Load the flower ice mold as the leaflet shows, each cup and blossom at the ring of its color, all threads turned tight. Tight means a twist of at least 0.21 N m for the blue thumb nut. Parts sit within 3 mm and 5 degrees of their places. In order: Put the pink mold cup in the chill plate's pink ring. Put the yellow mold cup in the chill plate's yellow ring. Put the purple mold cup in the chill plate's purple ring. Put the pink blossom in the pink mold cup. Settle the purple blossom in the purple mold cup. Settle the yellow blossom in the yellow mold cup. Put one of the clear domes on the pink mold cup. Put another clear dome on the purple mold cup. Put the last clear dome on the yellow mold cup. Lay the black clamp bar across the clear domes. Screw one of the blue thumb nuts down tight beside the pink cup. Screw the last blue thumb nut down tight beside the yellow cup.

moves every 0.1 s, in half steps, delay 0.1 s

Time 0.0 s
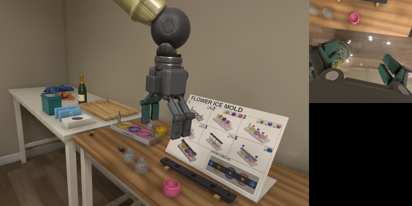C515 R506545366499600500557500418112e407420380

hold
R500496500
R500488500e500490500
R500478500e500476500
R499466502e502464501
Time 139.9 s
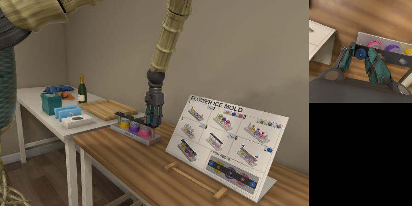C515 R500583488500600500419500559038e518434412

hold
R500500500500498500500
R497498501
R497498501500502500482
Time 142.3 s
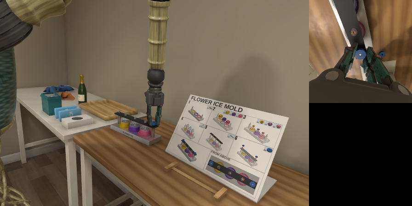C515 R501583488500600500598500520027e492416439

R498500499500540500500
R498500499500536500500
R498500499500534500500
R497500498499534502500
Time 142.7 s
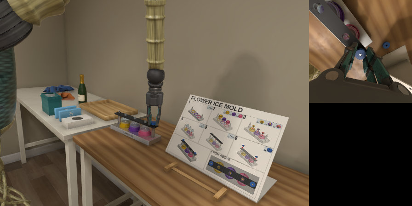C515 R501583488500600500599500485027e487414444

R497500498499558502500
R497500498499584502500
R497500498500600500500e468496529
R496500500500602500500
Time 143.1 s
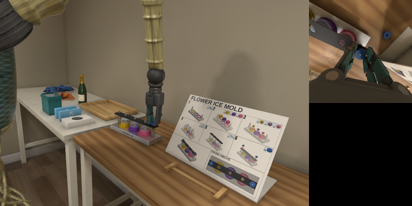C515 R501583488500600500578500437027e480413449

R496500500499582502500
R496500500499554502500
R496500500500538500500
R496500500500534500500
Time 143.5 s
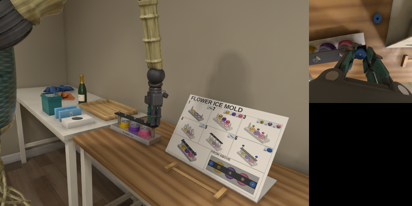C515 R501583488501600500534500406027e475413454

R496500500502534501500
R496500500502536501500
R496500500501558503500
R496500500501584503500
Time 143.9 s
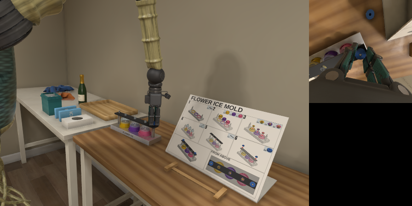C515 R501583488501600500506500400027e472413456

R496500500500600500500
R496500500500604500500
R494500501500604500500
R497500501500604500500
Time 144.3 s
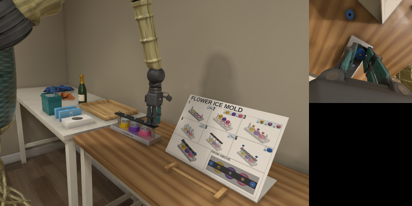C515 R501583487500600500437500422027e463414463

R497500501502606501500
R497500501500604500500
R497500501500580500500
R496500502500552500500
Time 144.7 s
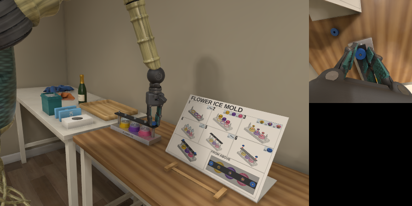C515 R501583487500600500402500479027e455416469

R497500501500538500500
R497500501500534500500
R497500501500534500500
R497500501500536500500
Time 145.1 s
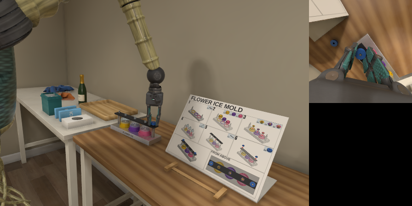C515 R501583487500600500401500513027e449418473

R497502501500556500500
R497502501500582500500
R496502502500584500500
R497502501500566500500
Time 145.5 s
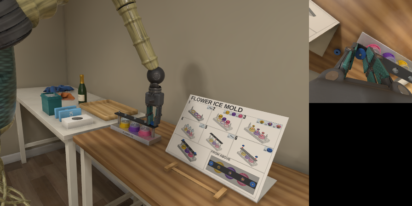C515 R501583487500600500416500554027e441421478

R497502501500540500500
hold
hold
R500500500500500500500
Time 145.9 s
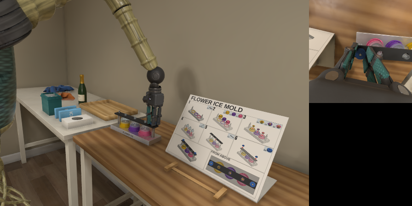C515 R501583487500600499438501579027e436424481

hold
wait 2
R499500502500494500511
R497500501500474500500
R497500501500452500500
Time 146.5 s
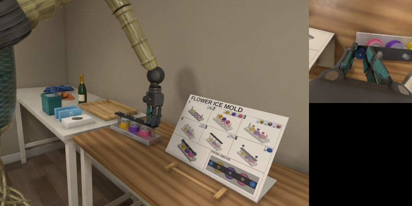C515 R500583488500600500435500576032e437423480

R500500500500426500500
R500500500500404500500
R500500500500396500500
R500498500500394500500
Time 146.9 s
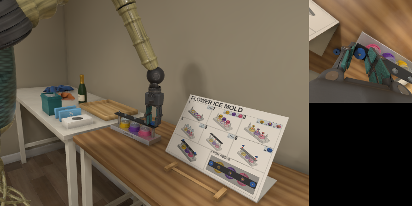C515 R500583488500600500407500536038e445420476

R500500500500394500500
R500498500500392500500
R500498500500394500500
R500500500500394500500
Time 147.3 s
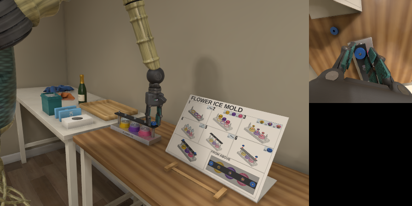C515 R500583488500600500409500459038e457415467

R498500499498396499500
R500498500498394499500
R500498500500396500500
R499500502500396500500
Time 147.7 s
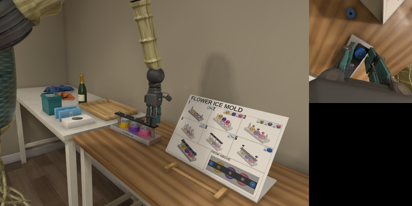C515 R500583488500600500475500403038e469413458

R500500500500394500500
R498500499500394500500
R498500499498394499500
R498500499498396499500
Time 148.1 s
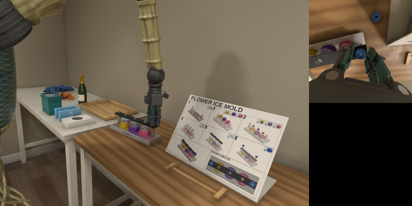C515 R500583488500600500544500410038e476413453

R500498500500396500500
R500498500500396500500e549506460
R500500500500394500500
R500500500500396500500
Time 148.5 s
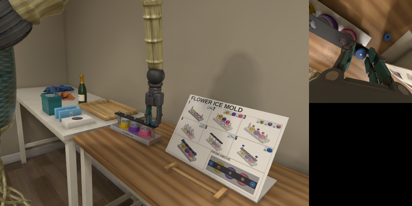C515 R500583488500600500597500477038e487414444

R498500499500396500500
R498500499498394499500
R498500499500394500500
R500500500500394500500
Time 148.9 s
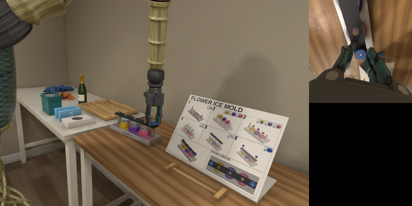C515 R500583488500600499585500553038e497418435

R501500498500394500500e553528446
R500500500500394500500
R498498499500396500500
R498498499501394498500e545530450
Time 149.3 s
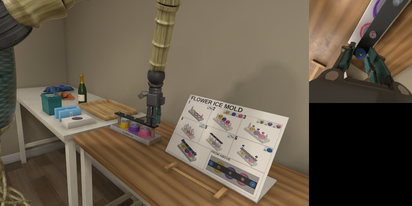C515 R500583488500600499531501595038e506423426

R498500499500394500500
R500500500500396500500
R500500500500394500500
R497500501500398500500e530534467
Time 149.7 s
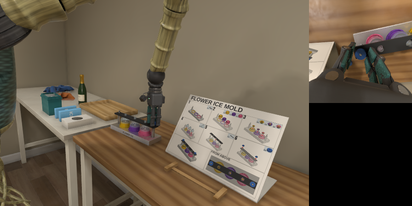C515 R500583488500600500454500589038e514430417

R497500501500416500500
R500500500500438500500
R500500500500466500500
hold
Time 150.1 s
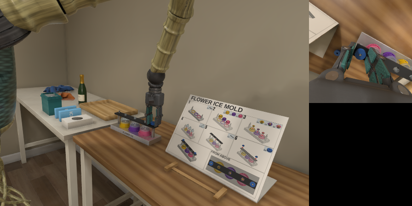C515 R501583488500600500410500544038e519435411

R497498501
hold
R498498499500504500478
R500500500500522500500
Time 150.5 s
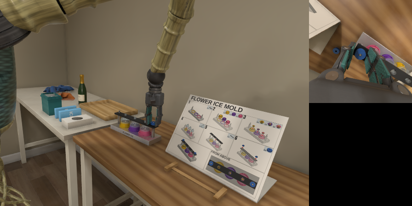C515 R500583488500600500408500540038e519435411

R499500502500548500500e491490511
R499498502500576500500
R498498499500598500500e476474527
R498498499500606500500
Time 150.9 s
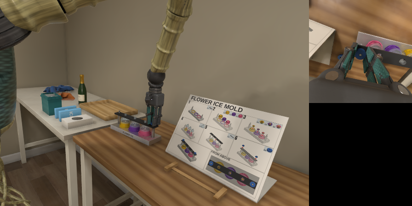C515 R500583488500600500441500581027e516431415

R498498499500602500500e468468537
R498498499500580500500
R498498499500552500500
R498498499500538500500e486488515
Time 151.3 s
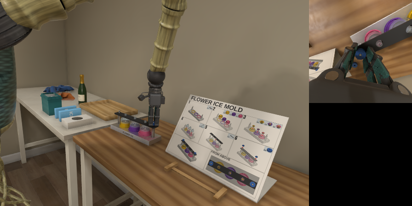C515 R500583488500600500497500600027e510426421

R498498499500536500500
R498498499500536500500
R498498499500540500500
R498498499500564500500e473482528
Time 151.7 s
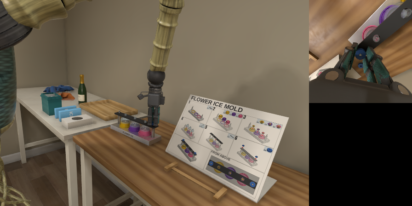C515 R500583488500600500525500597027e507423425

R498498499500588500500
R498498499500576500500
R498498499498552499500
R498498499498538499500
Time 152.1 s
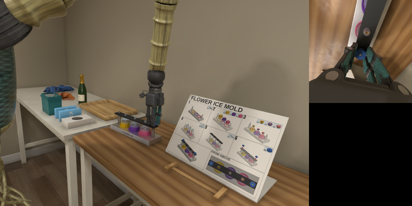C515 R500583488500600500570500571027e500419432

R498498499500536500500
R498498499500536500500
R498498499500540500500
R498498499500564500500e472490525
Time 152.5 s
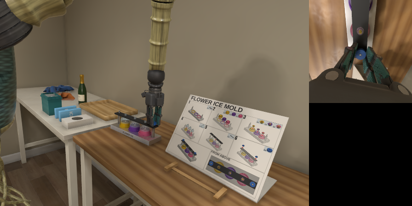C515 R501583488500600500585500552027e497418435

R498498499500592500500
R498500499499606502500
R497500501499604502500
R497498501500578500500
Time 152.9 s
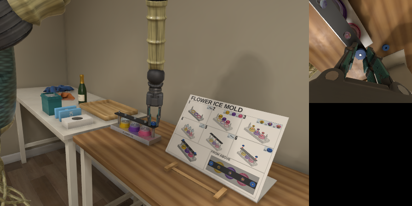C515 R501584488500600500599500488027e489415442

R497498501500550500500
R497498501500538500500
R498498499500536500500
R497498501500536500500
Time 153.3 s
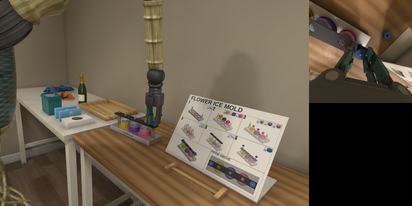C515 R501584488500600500585500447027e482414448

R496498500500540500500
R496498500500564500500
R496500500502592501500
R496500500502604501500
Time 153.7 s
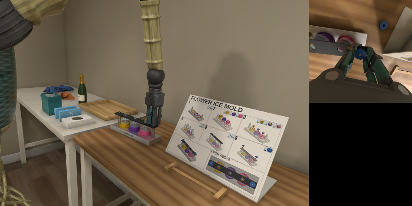C515 R501584488501600500551500414027e477413453

R496500500502608501500
R496500500502608501500
R497500501502604501500
R497500501502570501500
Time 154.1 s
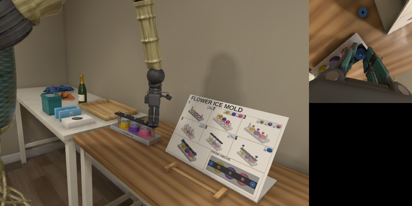C515 R501584487500600500474500403027e468413459

R496498502500536500500
R497498501500522500500
R497498501502518501500e501500498
R497498501502518501500
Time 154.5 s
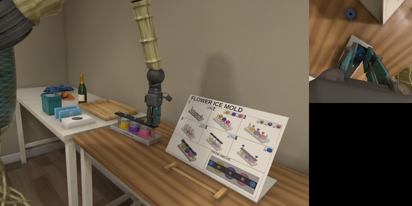C515 R501584487500600500453500411027e466414461

R497498501500520500500
R496498502500532500500
R496498502502546501500
R496498502502552501500
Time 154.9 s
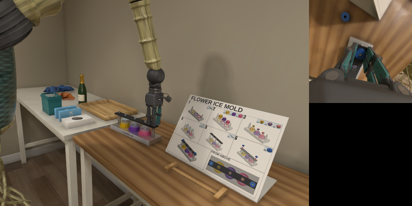C515 R501584487500600500437500422027e464414463

R497498501500554500500e483502513
R496498502500556500500
R496498502502556501500
R496498502502554501500
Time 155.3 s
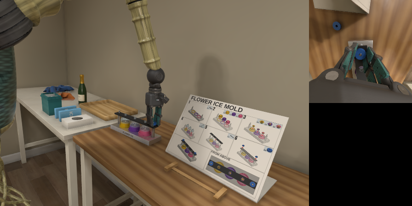C515 R501584487500600500409500459027e459415466

R497498501500554500500
R496498502500556500500
R496498502500552500500
R498498499500478500500
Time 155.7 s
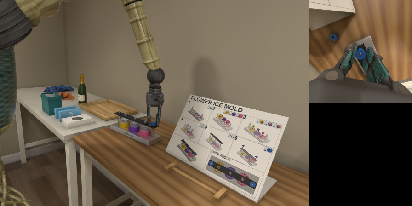C515 R501584487500600499400500492027e454416470

hold
hold
R498498499
hold
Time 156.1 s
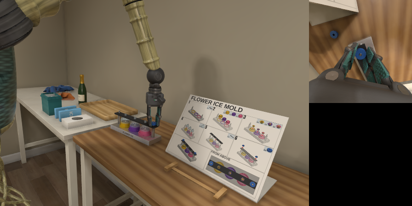C515 R501584488501600500402500479027e455416469

R498498499500510500500
R498498499500528500500
R498498499500532500500
hold
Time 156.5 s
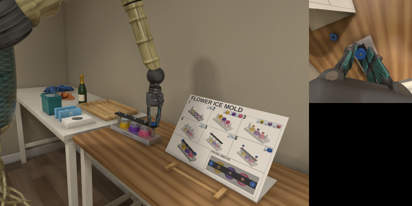C515 R501584488501600500400501493027e453417470

hold
hold
R498500499500514500500
R498500499500524500500
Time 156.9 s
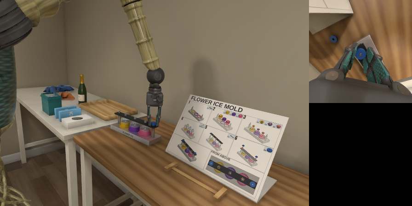C515 R501584488501600500400501498027e452417471

R498500499500520500500
hold
hold
R498500499500502500515
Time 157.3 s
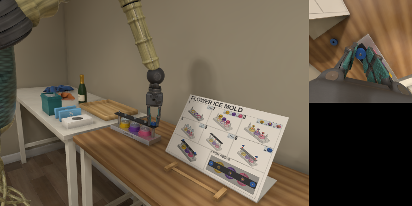C515 R501584488501600500400501506027e451417472

hold
hold
R500498500
R500496500
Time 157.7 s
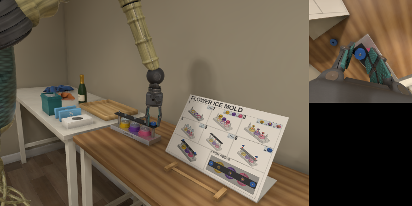C515 R500584487501600500400501507042e451417472

R500484500
R500470500500496500500
R503460502500482500500
R508460503499464502500
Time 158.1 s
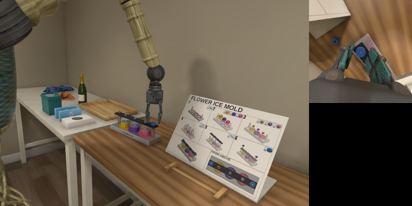C515 R501578488501600500400501501042e449413470

R521466504499450502500
R534474507499442502500
R540488508499436502500
R541502509499436502500
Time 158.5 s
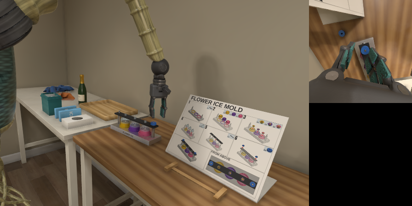C515 R507573489499600499408499461042e455410465

R539512510500436500500
R534518509500436500500
R529520514499436502500
R525520520499436502500
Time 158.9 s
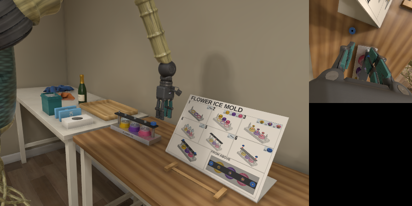C515 R515576491499600498437498422042e466414461

R524522522500436500500
R522524518500436500500
R521526511498436499500
R522530507498436499500
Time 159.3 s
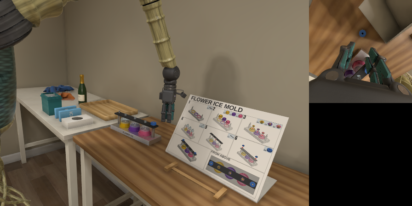C515 R520581495499600497480497402042e475419459

R521534501498436499500
R522536495498438499500e548530480
R519536493500440500500e546528479
R518534490500444500500e541528483
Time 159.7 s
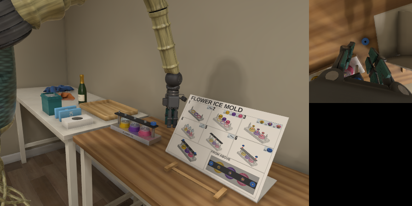C515 R524589494501600496527496404042e484426456

R515530491498452499500e532524487
R512530489498458499500e528524489
R509526489501468498500
R509520494501476498500
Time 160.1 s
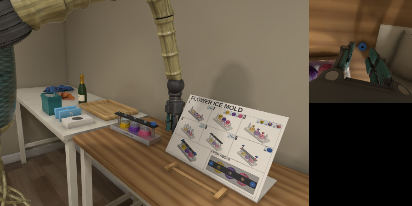C515 R528596492502600496556495417042e490431453

R506516494500486500500
R501514498500494500500
hold
hold
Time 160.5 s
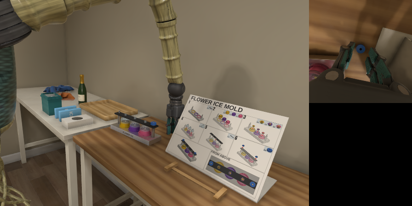C515 R528599492503600496562495421042e492434453

hold
hold
R504514500
R506526501
